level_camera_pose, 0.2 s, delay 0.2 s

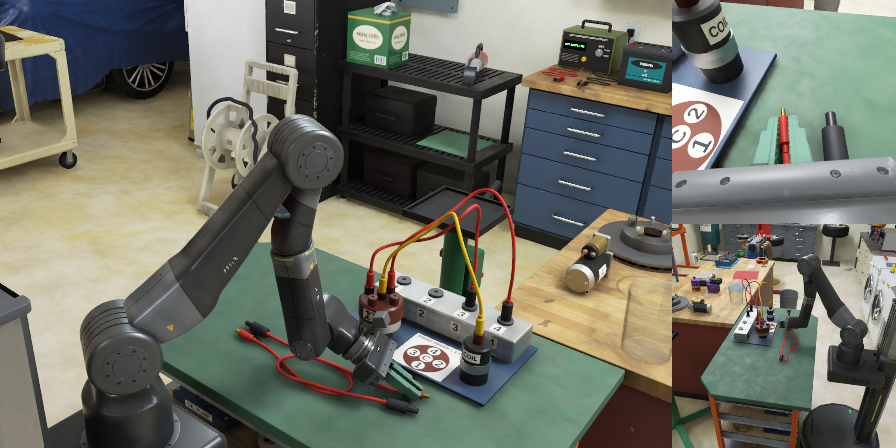R 171 889 1127, 79 56 -23, -28 0 -96, 9. Base. Camera 904, 1 43 90, 100 -2 0
R543722532579556477472500404009 B500500500

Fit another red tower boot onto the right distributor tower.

R543714532577559475468502405000
